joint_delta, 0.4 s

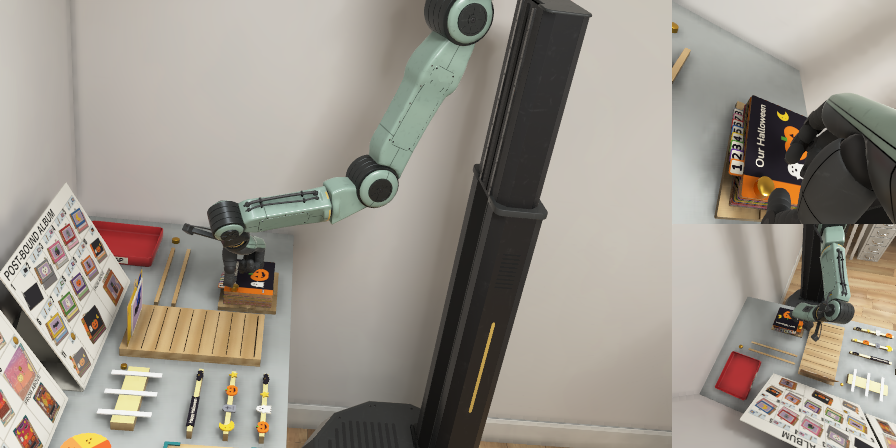R joints -18 14 69 -30 -108 128, 496 15 81, -1 -3 -100, -39 -92 4, 18, tips 22 31 129, 23 82 130, 8 53 89, -14 49 80. Torso joints 805. Base. Camera 451 1596 1071, -10 -88 -46, -99 5 12

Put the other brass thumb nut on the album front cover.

R533497507469540424499t500500500i500499500m500500500r500500500
